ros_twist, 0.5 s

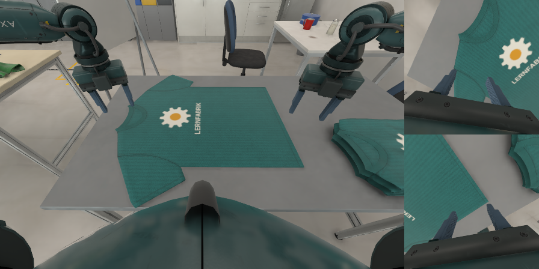R 445 -302 976, -2 0 -100, -41 -91 1, 68. L 486 259 969, 0 -1 -100, 39 -92 1, 68. Base. Head 0 49. Camera 108 0 1262, 66 0 -75, 0 -100 0

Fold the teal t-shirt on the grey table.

right_twist: {linear: {x: 0.036, y: -0.027, z: -0.077}, angular: {x: -0.02, y: 0.00, z: -1.32}}
right_gripper: {position: 0.063}
left_twist: {linear: {x: 0.001, y: 0.046, z: -0.061}, angular: {x: 0.00, y: 0.00, z: 1.32}}
left_gripper: {position: 0.063}
cmd_vel: {linear: {x: 0.000, y: 0.000}, angular: {z: 0.000}}
head: {pan: 0.00, tilt: 0.00}
